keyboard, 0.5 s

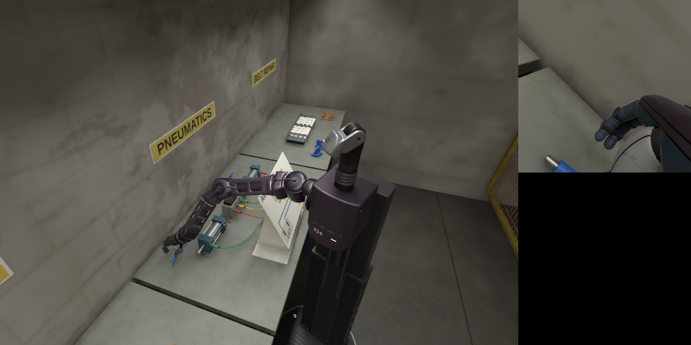R -422 1066 884, -11 99 3, -95 -12 29, 32, tips 12 17 105, 20 61 105, 6 62 105, -8 34 56, -18 33 49. Base. Camera 1132, 0 56 83, 100 0 0

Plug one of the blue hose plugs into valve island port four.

> f33 s1 x13 thumb 0 8 -2 index 0 -3 0 middle 0 -3 0
